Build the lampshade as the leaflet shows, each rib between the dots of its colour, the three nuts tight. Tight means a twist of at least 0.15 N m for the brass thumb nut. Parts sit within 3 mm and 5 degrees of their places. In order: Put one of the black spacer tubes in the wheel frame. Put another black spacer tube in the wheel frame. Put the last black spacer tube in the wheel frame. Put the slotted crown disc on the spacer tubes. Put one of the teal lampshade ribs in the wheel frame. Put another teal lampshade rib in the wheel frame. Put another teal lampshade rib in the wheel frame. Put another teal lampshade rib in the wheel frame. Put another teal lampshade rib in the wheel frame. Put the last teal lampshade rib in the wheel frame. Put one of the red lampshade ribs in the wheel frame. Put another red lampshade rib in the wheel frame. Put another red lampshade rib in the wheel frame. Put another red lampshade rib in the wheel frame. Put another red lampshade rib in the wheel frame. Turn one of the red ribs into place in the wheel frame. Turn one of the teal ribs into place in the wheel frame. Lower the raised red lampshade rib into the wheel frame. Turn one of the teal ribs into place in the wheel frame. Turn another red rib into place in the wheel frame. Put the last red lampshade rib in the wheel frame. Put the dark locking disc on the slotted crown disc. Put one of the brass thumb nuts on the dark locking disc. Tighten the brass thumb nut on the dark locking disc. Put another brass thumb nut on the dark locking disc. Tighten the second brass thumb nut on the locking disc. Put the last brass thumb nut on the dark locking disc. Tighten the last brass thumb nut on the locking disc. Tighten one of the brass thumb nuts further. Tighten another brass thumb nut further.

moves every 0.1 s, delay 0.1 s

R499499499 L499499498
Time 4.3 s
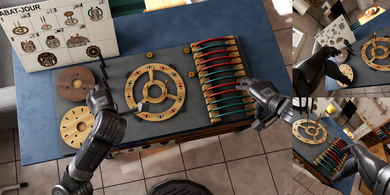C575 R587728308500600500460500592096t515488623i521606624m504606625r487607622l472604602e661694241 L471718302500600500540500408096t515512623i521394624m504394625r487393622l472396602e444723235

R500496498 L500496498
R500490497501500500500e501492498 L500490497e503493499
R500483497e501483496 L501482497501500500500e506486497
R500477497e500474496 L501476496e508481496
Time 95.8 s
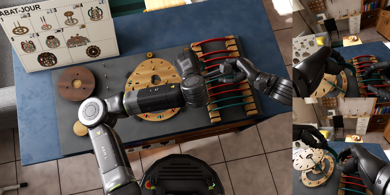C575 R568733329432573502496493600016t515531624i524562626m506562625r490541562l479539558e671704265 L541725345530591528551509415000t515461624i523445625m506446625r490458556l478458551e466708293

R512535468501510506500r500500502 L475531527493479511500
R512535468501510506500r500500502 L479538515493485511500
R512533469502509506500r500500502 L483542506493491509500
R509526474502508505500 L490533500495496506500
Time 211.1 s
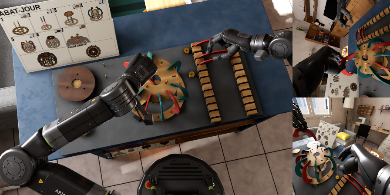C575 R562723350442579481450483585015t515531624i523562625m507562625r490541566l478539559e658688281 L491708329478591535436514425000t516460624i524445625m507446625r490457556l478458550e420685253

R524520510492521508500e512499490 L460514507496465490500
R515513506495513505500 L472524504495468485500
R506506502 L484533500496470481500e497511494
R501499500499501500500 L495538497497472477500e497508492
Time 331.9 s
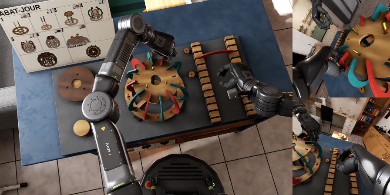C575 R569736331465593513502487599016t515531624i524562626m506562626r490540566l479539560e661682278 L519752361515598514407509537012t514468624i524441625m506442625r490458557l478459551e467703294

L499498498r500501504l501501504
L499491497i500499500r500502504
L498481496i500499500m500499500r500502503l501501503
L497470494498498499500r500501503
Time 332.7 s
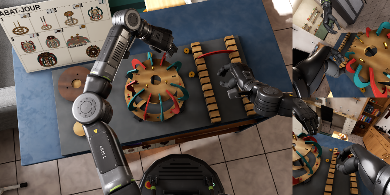C575 R569735331465593513502487599016t515531624i524562626m506562626r490540566l479539560e661682278 L515738359519598508404517522019t515470624i524437625m507436625r490460565l479461559e458699291

L481489498485474488500r500500501e472504484
L481488498485473488500e471505482
L481489498485474488500e472506480
L481490497485474488500
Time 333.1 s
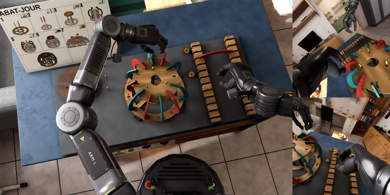C575 R569736331465593513502487599016t515531624i524562626m506562626r490540566l479539560e661682278 L508733358535594496408533480019t515470624i524437625m507436625r490460566l479461559e446701283

L481490497485474488500
L479492495485474488500
L477495494485474489500
L474500491485474489500
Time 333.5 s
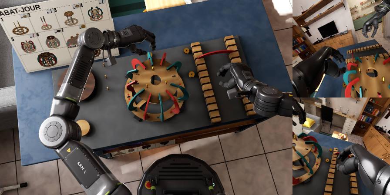C575 R569735331465593513502487599016t515531624i524562626m506562626r490540566l479539560e661682278 L500730357552585493429539441019t515470624i524437625m507436625r490460566l479461559e434703272

L470504488485474488500e472498465
L466509484485474488500
L463514482485474488500
L461518479485475489500
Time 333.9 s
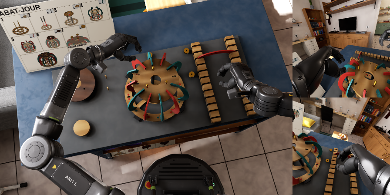C575 R569735331465593513502487599016t515531624i524562626m506562626r490540566l479539560e661682278 L487732352568574499464531412019t515470624i524437625m507436625r490460566l479461559e422702256

L461520479485475489500
L466522480486476489500
L475526481488479491500
L494525488492487495500
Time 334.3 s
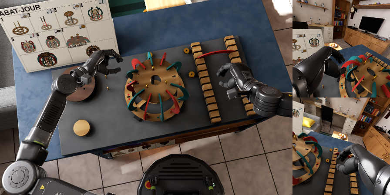C575 R569735331465593513502487599016t515531624i524562626m506562626r490540566l479539560e660682278 L472741344577563510502514401019t515470624i524437625m507436625r490460566l479461559e415700240

L510522495
L516518499
L513513500
L507506500
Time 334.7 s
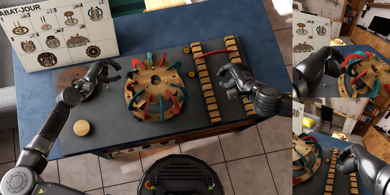C575 R569736331465593513502487599016t515531624i524562626m506562626r490540566l479539560e661682278 L474750342578561513510509401019t515470624i524437625m507436625r490460566l479461559e416702241

L503501499
hold
hold
hold
hold
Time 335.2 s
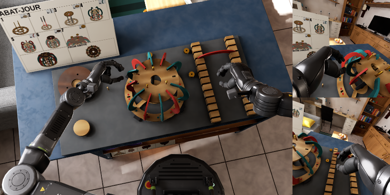C575 R569735331465593513502487599016t515531624i524562626m506562626r490540566l479539560e660682278 L475751342578561513510509401019t515470624i524437625m507436625r490460566l479461559e416703241

hold
L507501499
L514503498500499501500
L516504498500499502500
L515504499
L513505499e502498507
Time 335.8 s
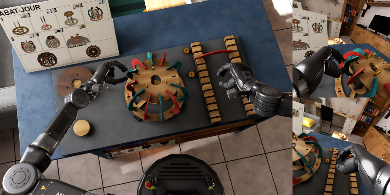C575 R569735331465593513502487599016t515531624i524562626m506562626r490540566l479539560e660682278 L480753342577562514511509401019t515470624i524437625m507436625r490460566l479461559e417702243

L512505499e502499507
L507502499e501499504
L503501499t500498500i500501500m500502500e500500500
Lt500496500i500504500m500505500
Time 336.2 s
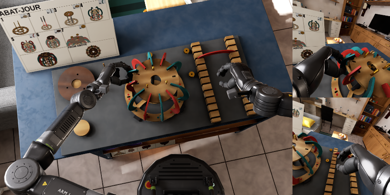C575 R569736331465593513502487599016t515531624i524562626m506562626r490540566l479539560e660682278 L484755342577562514511509401019t515470624i524437625m507436625r490460566l479461559e417702245

hold
Lt500496500i500504500m500505500
Lt500497500i500504500m500505500
Lt500497500i500504500m500505500
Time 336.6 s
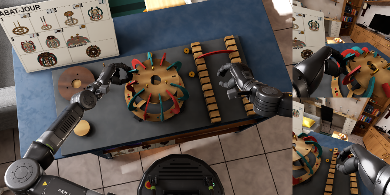C575 R569735331465593513502487599016t515531624i524562626m506562626r490540566l479539560e660682278 L484755342577562514511509401010t515466624i524441625m507441625r490460566l479461559e417702245

Lt500496500i500504500m500505500
Li500504500m500505500
Lt500501500i500504500m499500500
Lt500498499i500501500m500502499
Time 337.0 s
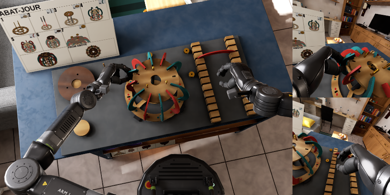C575 R569736331465593513502487599016t515531624i524562626m506562626r490540566l479539560e660682278 L484755342577562514511509401003t515464625i524446625m507447626r490460566l479461559e417702245

Lt501491497i499502499m499504498r500500499l500499499
Lt502484495i498504498m499507497r500500497l500500498
Lt502481494i498507497m499508496l501500497
Lt502483494m500508496r500500497l501499497
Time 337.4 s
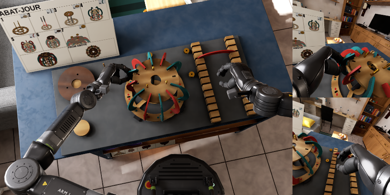C575 R569736331465593513502487599016t515531624i524562626m506562626r490540566l479539560e660682278 L484755342577562514511509401000t515462624i524446625m506447626r490460564l479461558e417702245

Li498508497m500509496r500500497l501499497
L500496499500500501500r500500497
L499493499500500503500m499509495r500500497l500500498
L499490499500500506500
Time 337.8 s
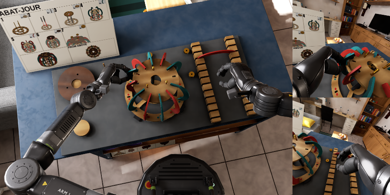C575 R569736331465593513502487599016t515531624i524562626m506562626r490540566l479539560e660682278 L484755342577563514511509401000t515462624i523446625m507447626r490460561l479460555e417702245

L499489499500500510500t501484494r500499497l500500498
L498488500500500512500e501468508
L499488499500501513500e502475507
L499490499500500514500r499499499l500499499e501485502
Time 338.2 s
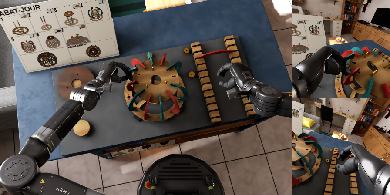C575 R569736331465593513502487599016t515531624i524562626m506562626r490540566l479539560e660682278 L482751342567573514509510401000t515462624i523446625m506447625r491459557l479460552e417689248

L500489499500500515500e501491502
L500488500500500516500
L501489501500502516500r500498499l500499499
L502491501501505515500
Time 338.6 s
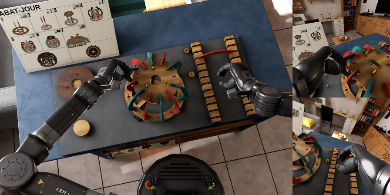C575 R569736331465593513502487599016t515531624i524562626m506562626r490540566l479539560e660682278 L481748342549586513506512401000t515462624i523446625m506448625r490459557l478459551e418686249

L503493501502510513500
L504496501501513510500
L503497502501514509500
L503497502502514509500
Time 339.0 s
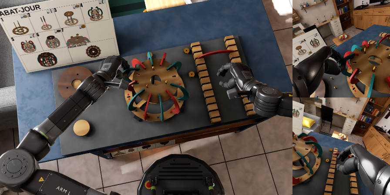C575 R569735331465593513502487599016t515531624i524562626m506562626r490540566l479539560e660682278 L481746343535593509489513401000t515462624i523446625m506448625r490457556l478458551e420683252

L504499502502513507500
L503502501501510505500
L502503500500506503500
hold
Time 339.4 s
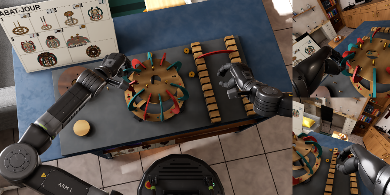C575 R569736331465593513502487599016t515531624i524562626m506562626r490540566l479539560e660682278 L482747344528596505472513405000t515462624i523446625m506448625r490457556l478458551e421682255

hold
hold
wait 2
Lt500484494i499508497m499508496
hold
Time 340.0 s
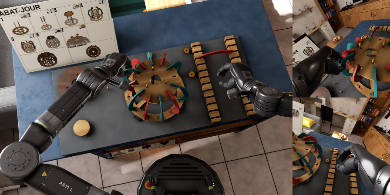C575 R569736331465593513502487599016t515531624i524562626m506562626r490540566l479539560e660682278 L482747344527596505471513405000t515462624i523446625m506448625r490457556l478458551e421682255

hold
L500499499501505501500
L500500499501509501500
L500501499501507500500
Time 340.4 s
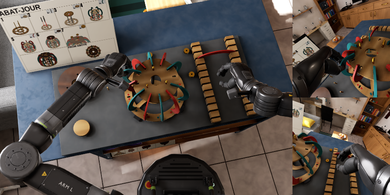C575 R569736331465593513502487599016t515531624i524562626m506562626r490540566l479539560e660682278 L482747344527596505467514407000t515462624i524446625m506447625r490457556l478458551e421683255

L501500499
hold
hold
hold
hold
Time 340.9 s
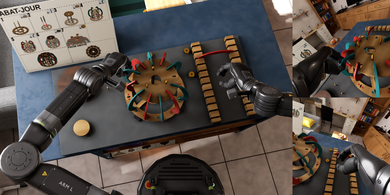C575 R569736331465593513502487599016t515531624i524562626m506562626r490540566l479539560e660682278 L482747344527596504463514408000t515462624i524446625m506447625r490457556l478458551e421683255

hold
L501501499499498501500
L502503498499497501500
L502503498e503495504
L501501499500499500500e501495501
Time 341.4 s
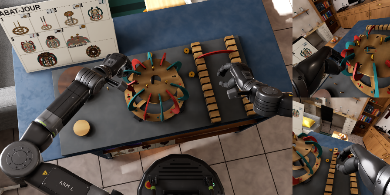C575 R569736331465593513502487599016t515531624i524562626m506562626r490540566l479539560e660682278 L482749343526596503465513407000t515462624i524446625m506447625r490457556l478458551e421682256

L500501499e500499500
L501501499
L501500499
L501500499
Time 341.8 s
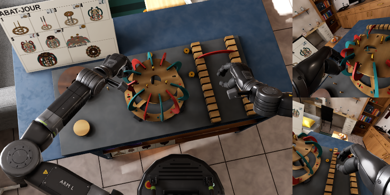C575 R569736331465593513502487599016t515531624i524562626m506562626r490540566l479539560e660682278 L482750343526596504466513407000t515462624i524446625m506447625r490457556l478458551e422682256

hold
hold
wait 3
L501501499
L501502499
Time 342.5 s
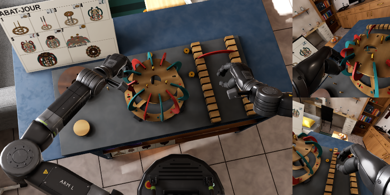C575 R569736331465593513502487599016t515531624i524562626m506562626r490540566l479539560e660682278 L482750343526596504466513407000t515462624i524446625m506447625r490457556l478458551e422682256

L501503499
L500502499t500488496i499505498m499506497
L500501499t500496499i500502499m500502499
Lt500501500i500499500m500499500
Lt500501500i500499500
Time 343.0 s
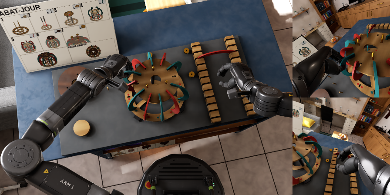C575 R569735331465593513502487599016t515531624i524562626m506562626r490540566l479539560e660682278 L482751343527596504466513407001t515462624i524445625m506447626r490457556l478458551e422683257

Lt500502500i500498500m500498500
Lt500502500i500498500m500498500
Lt500505500i500494500m500493500r500501501l500501501
Lt500506500i500493500m500492500r500501502
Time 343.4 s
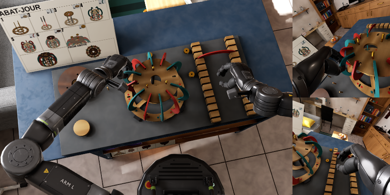C575 R569736331465593513502487599016t515531624i524562626m506562626r490540566l479539560e660682278 L482752343526596503466513407007t515465624i524443625m506444626r490457556l478458551e422683257

Lt500504500r500502506l501502505
Lr500501504l501501504
Ll501502504
L501497499r500502503l501501503
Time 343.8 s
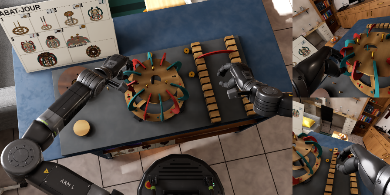C575 R569736331465593513502487599016t515531624i524562626m506562626r490540566l479539560e660682278 L482752343526596504466513407018t515470624i524437625m506437626r490459561l479460555e422683257

L498491500r500502503
L495484501r500501503l500500502
L491474502
L490469501500499499500r500499501l500500501
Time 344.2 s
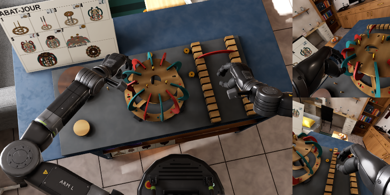C575 R569736331465593513502487599016t515531624i524562626m506562626r490540566l479539560e660682278 L481748344526596504466513407018t515470624i524436625m506437626r490461564l479461558e421682255

L490475496500495496500r500499501l500500501
L493486491499491492500r500499501
L494496487499489490500
L496501486500488490500r500500501
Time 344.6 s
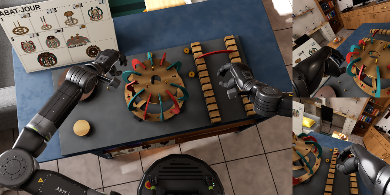C575 R569736331465593513502487599016t515531624i524562626m506562626r490540566l479539560e660682278 L477739343532595505473514405018t515470624i524436625m506437626r490460565l479461559e419682250

L497504486500488489500
L498504486500488489500
L498504485499488489500
L499503486500488489500
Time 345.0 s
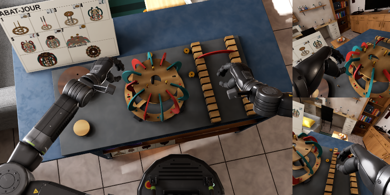C575 R569736331465593513502487599016t515531624i524562626m506562626r490540566l479539560e660682278 L476741337546588512495517402018t515470624i524436625m506437626r490460566l479461559e415686239

L498504486500487489500
L498504486500487489500
L498504486499488489500
L498505486499488489500
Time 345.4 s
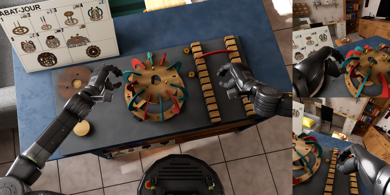C575 R569735331465593513502487599016t515531624i524562626m506562626r490540566l479539560e660682278 L475742332556580522515516402018t515470624i524436625m506437626r490460566l479461559e413690231

L499506486500488490500
L500508487500488490500
L504514492500491492500
L507520497500494494500
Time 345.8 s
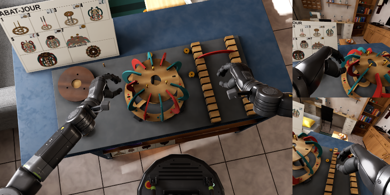C575 R569735331465593513502487599016t515531624i524562626m506562626r490540566l479539560e660682278 L474746327563571531534512406018t515470624i524436625m506437626r490460566l479461559e412692226

L507515500
hold
hold
hold
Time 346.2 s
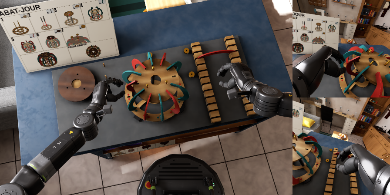C575 R569736331465593513502487599016t515531624i524562626m506562626r490540566l479539560e660682278 L476751327565569533537510408018t515470624i524436625m506437626r490460566l479461559e412692228

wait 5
L501499500
hold
hold
hold
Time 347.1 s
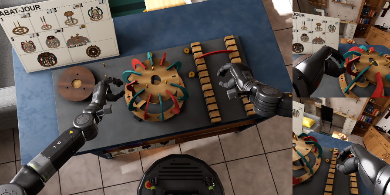C575 R569735331465593513502487599016t515531624i524562626m506562626r490540566l479539560e660682278 L476751327564569533537510408018t515470624i524436625m506437626r490460566l479461559e412692228

L507503502
L512506503
L514507504
L513506504
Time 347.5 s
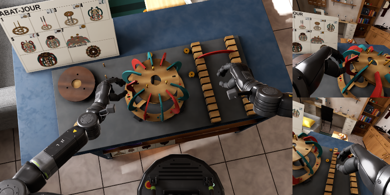C575 R569735331466593513502487599016t515531624i524562626m506562626r490540566l479539560e660682278 L480753328564569533537510408018t515470624i524436625m506437626r490460566l479461559e413693233

L512506503
L511505502
L507502501
L503500500t500497500i500503500m500504500
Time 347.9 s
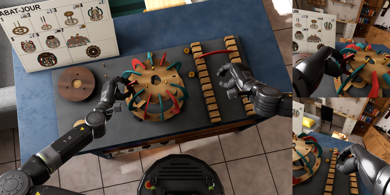C575 R569735331465593513502487599016t515531624i524562626m506562626r490540566l479539560e660682278 L484755329564569533537510408018t515470624i524436625m506437626r490460566l479461559e414694237

Lt500495500i500505500m500506500
Lt500495500i499505500m500506500
Lt500495500i499505500m500506499
Lt500495500i500505500m500506499
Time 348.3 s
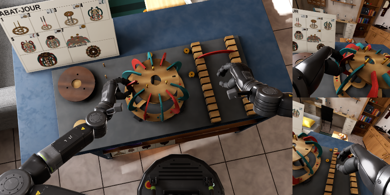C575 R569735331465593513502487599016t515531624i524562626m506562626r490540566l479539560e660682278 L484755329564569533537510408007t515464625i523442626m506444626r490460566l479461559e414694237

Lt500495500i500505500m500506500
Lt500500499i500506500m501500500
Lt500495498i499502499m500501499
Lt501488496i499504498m499504497r500500498l500499498
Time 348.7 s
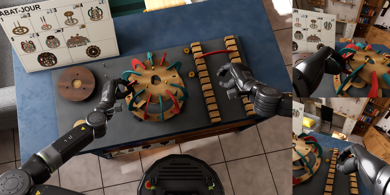C575 R569735331465593513502487599016t515531624i524562626m506562626r490540566l479539560e660682278 L484755329564569533537510408003t515464624i524446626m507446626r490460566l479461559e414694237

Lt502482494i498505497m499508496r500500497l501500497
Lt502482494i498507497m499509496r500500497l501499497
Li498508497r500500497l501499497
Lt502484494r500500497
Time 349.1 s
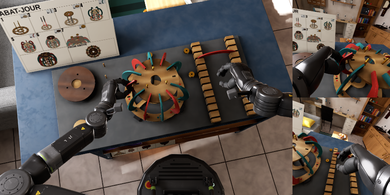C575 R569735331465593513502487599016t515531624i524562626m506562626r490540566l479539560e660682278 L484755329564569533537510408000t515461624i523445625m506446625r490460563l479461556e414694237

Lm500509495r500500497l500500498
L500495500499500503500r500500497l500500498
L499490499498500506500
L498486499497500510500r500499497l500499498
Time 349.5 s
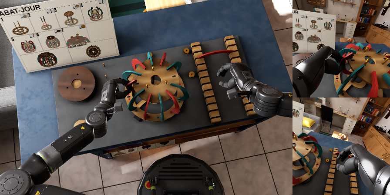C575 R569735331465593513502487599016t515531624i524562626m506562626r490540566l479539560e660682278 L483754329562572532537510408000t515461624i523445626m507447625r491460559l479460553e414693237

L498487499496500514500
L499487499495500517500
L500488499495500518500r499499499l500499499e503487514
L501488499495500518500
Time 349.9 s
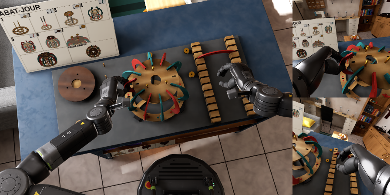C575 R569735331466593513502487599016t515531624i524562626m506562626r490540566l479539560e660682278 L482749329544586527534512407000t515461624i523446626m507447625r490459557l478459552e415689240

L501488500495501518500
L503491499494503518500r500498499
L505494500495505517500
L505499500496506514500
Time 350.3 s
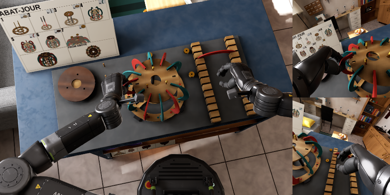C575 R569736331465593513502487599016t515531624i524562626m506562626r490540566l479539560e660682278 L481746328521596519527513405000t515461624i523446626m507447625r490457556l478458551e418684248

L504502500497505511500
L502502499498503507500
hold
hold
